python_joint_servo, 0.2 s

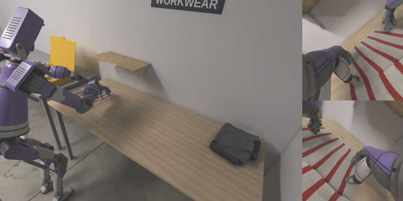R joints 63 20 -46 83 14 -62 39, 627 -87 831, 13 2 -99, 99 9 14, 51, tips 15 14 124, 21 80 126, 4 80 125, -13 79 122. L joints 87 34 -85 80 33 -44 55, 636 118 828, 13 -2 -99, -97 20 -13, 51, tips 15 -14 125, 21 -80 125, 4 -80 126, -12 -80 121. Torso joints 445. Base. Camera -288 -1125 1639, 74 42 -53, 53 -84 7
right.servo_j([1.102, 0.356, -0.800, 1.451, 0.239, -1.082, 0.682])
right.gripper.move(0.051)
right.move_thumb(0.015, 0.014, 0.124)
right.move_index(0.021, 0.080, 0.126)
right.move_middle(0.004, 0.080, 0.125)
right.move_ring(-0.013, 0.079, 0.122)
left.servo_j([1.522, 0.599, -1.481, 1.402, 0.573, -0.767, 0.966])
left.gripper.move(0.051)
left.move_thumb(0.015, -0.014, 0.125)
left.move_index(0.021, -0.080, 0.125)
left.move_middle(0.004, -0.080, 0.126)
left.move_ring(-0.012, -0.080, 0.121)
torso.move(0.445)
base.move(0.000, 0.000, 0.000)

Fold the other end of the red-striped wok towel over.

right.servo_j([1.152, 0.328, -0.797, 1.380, 0.281, -1.092, 0.644])
right.move_ring(-0.013, 0.079, 0.121)
left.servo_j([1.552, 0.561, -1.484, 1.331, 0.641, -0.770, 0.912])
left.gripper.move(0.050)
